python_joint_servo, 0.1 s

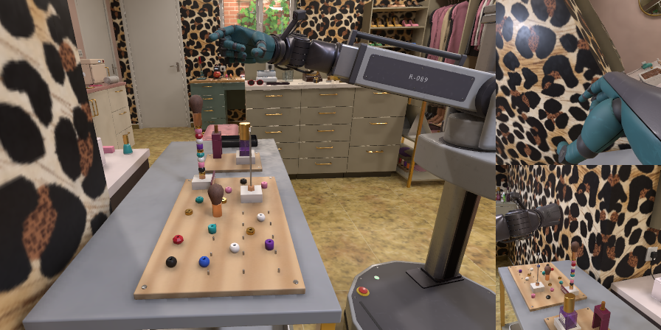R joints 17 103 24 80 -47 -6, 699 -5 340, 44 88 -20, 87 -36 33, 46, tips 15 3 121, 15 91 122, 6 36 87, -9 31 78, -19 32 71. Torso joints 525. Base. Camera 808 599 316, -20 -91 -35, -98 22 -2
arm.servo_j([0.300, 1.803, 0.024, 1.404, -0.816, -0.106])
arm.gripper.move(0.046)
arm.move_thumb(0.015, 0.003, 0.121)
arm.move_index(0.015, 0.091, 0.122)
arm.move_middle(0.006, 0.036, 0.087)
arm.move_ring(-0.009, 0.031, 0.078)
arm.move_little(-0.019, 0.032, 0.071)
torso.move(0.525)
base.move(0.000, 0.000, 0.000)

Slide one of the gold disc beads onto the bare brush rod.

arm.servo_j([0.235, 1.871, 0.022, 1.068, -0.764, 0.177])
arm.gripper.move(0.031)
arm.move_thumb(0.015, 0.014, 0.109)
arm.move_index(0.016, 0.081, 0.108)
arm.move_little(-0.018, 0.033, 0.071)
